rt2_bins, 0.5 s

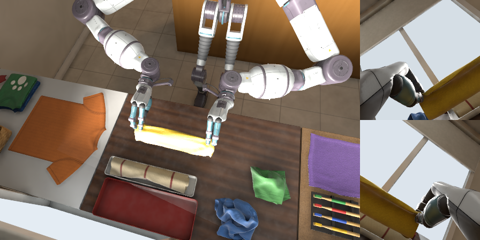R 773 -202 974, 76 0 -65, 65 0 76, 0, tips 21 46 154, 31 65 156, 5 64 155. L 770 96 977, 77 -2 -64, -64 2 -77, 0, tips 17 -49 153, 28 -65 156, 5 -65 154. Base. Camera 1102 118 1812, -42 -17 -89, -26 96 -7

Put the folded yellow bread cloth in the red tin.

0 213 104 129 128 129 128 255 128 128 128 128 128 128 128 128 128 213 105 128 128 129 126 255 128 128 128 128 128 128 128 128 128 128 128 128
